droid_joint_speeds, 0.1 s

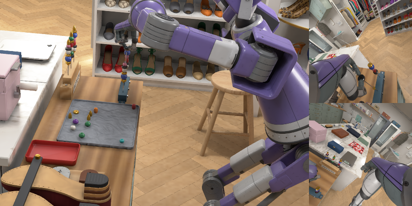R joints 150 58 -68 87 -96 104 -152, 517 -324 420, 0 0 -100, 100 0 0, 96, tips 15 -12 123, 21 106 124, 4 106 125, -13 107 122. L joints 137 13 -97 99 75 -57 51, 507 -136 176, 2 -2 -100, -73 69 -3, 8, tips 18 -30 106, 18 -62 108, 6 -45 64, -10 -42 58. Torso joints 346. Base. Camera 343 1640 879, 2 -89 -46, -99 -7 9

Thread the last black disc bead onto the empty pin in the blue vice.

[0.00, 0.00, 0.00, 0.00, 0.00, 0.00, 0.00, 0.00, 0.000, 0.000, 0.000, 0.000, 0.000, 0.000, 0.000, 0.000, 0.000, 0.000, 0.000, 0.000, -0.02, 0.00, -0.01, 0.00, -0.03, 0.01, 0.01, 1.00, 0.000, 0.000, 0.000, 0.000, 0.000, 0.000, 0.000, 0.000, 0.000, 0.000, 0.000, 0.000, 0.000, 0.000, 0.000, 0.00]
